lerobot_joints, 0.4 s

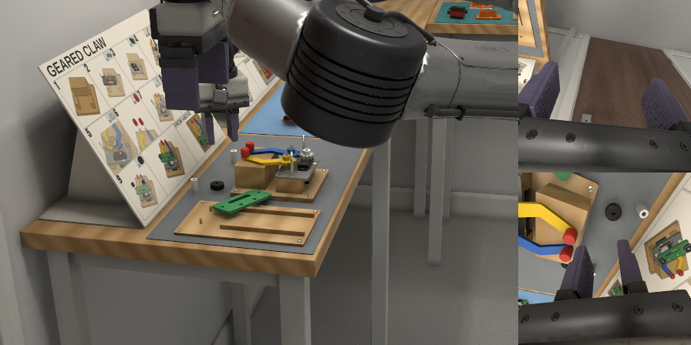R joints 95 22 -108 74 -81 76 -72, 624 -123 99, 0 0 -100, 85 53 0, 30. L joints 109 53 -88 102 105 -104 51, 499 292 315, 0 0 -100, 0 100 0, 94. Torso joints 316. Camera 148 1203 605, 27 -88 -38, -96 -28 -4
{"right_j1.pos": 95.3, "right_j2.pos": 22.0, "right_j3.pos": -108.1, "right_j4.pos": 74.2, "right_j5.pos": -80.5, "right_j6.pos": 76.1, "right_j7.pos": -71.6, "right_grip.pos": 32, "left_j1.pos": 108.8, "left_j2.pos": 53.2, "left_j3.pos": -88.4, "left_j4.pos": 101.8, "left_j5.pos": 104.7, "left_j6.pos": -103.8, "left_j7.pos": 50.6, "left_grip.pos": 100, "t1.pos": 315.9}

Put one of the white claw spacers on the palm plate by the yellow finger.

{"right_j1.pos": 91.2, "right_j2.pos": 14.5, "right_j3.pos": -105.7, "right_j4.pos": 60.9, "right_j5.pos": -81.5, "right_j6.pos": 77.4, "right_j7.pos": -118.7, "right_grip.pos": 32, "left_j1.pos": 108.6, "left_j2.pos": 53.2, "left_j3.pos": -88.5, "left_j4.pos": 101.9, "left_j5.pos": 104.6, "left_j6.pos": -103.6, "left_j7.pos": 50.6, "left_grip.pos": 100, "t1.pos": 317.0}
